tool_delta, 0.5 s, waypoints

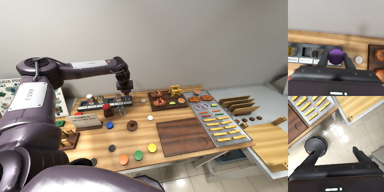R 581 352 35, 0 100 0, 94 0 -34, 110. L -139 499 565, -7 91 40, 99 1 15, 48. Base. Head 20 44. Camera 620, 0 70 71, 100 0 0

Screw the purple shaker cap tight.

R501499499500500500500 L496498510504481486509
